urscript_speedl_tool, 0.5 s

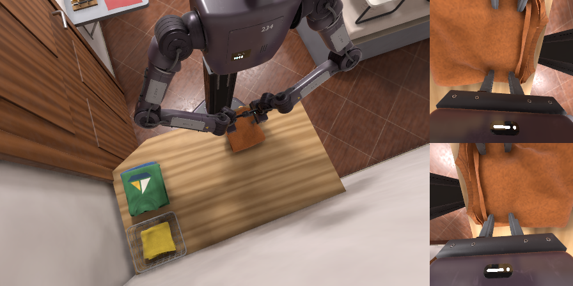R 85 1135 400, 11 99 11, 34 7 -94, 32. L 211 1135 446, -16 99 2, -34 -7 94, 31. Base. Camera 1159, 1 96 26, 100 -1 0

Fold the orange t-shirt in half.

speedl(in_tool([0.000, -0.014, -0.002, 0.00, 0.00, 0.00]), a=5) # right
rq_move(138) # right
speedl(in_tool([0.000, 0.016, -0.001, 0.00, 0.00, 0.00]), a=5) # left
rq_move(131) # left
set_base([0.000, 0.000, 0.000])
